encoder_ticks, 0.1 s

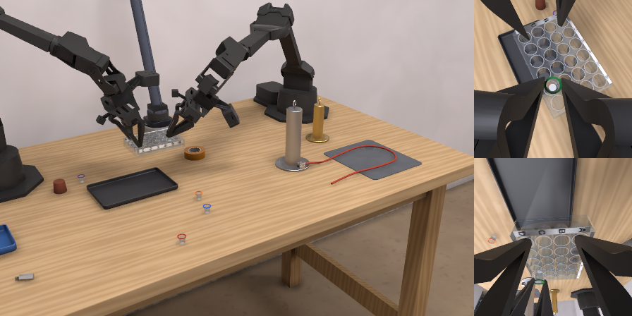R joints 49 -7 121 18 53 -49, 249 -174 920, -2 35 -94, -100 0 2, 48. L joints 58 39 58 36 68 108, 278 -92 928, -31 -53 -78, -86 50 0, 18. Camera 1424 -636 1432, -77 49 -41, 54 84 -1
2611,1969,3423,2249,2646,1488,48,2709,2494,2702,2462,2820,3281,18

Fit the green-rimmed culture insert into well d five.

2611,1969,3424,2249,2646,1488,47,2709,2496,2703,2463,2818,3277,17
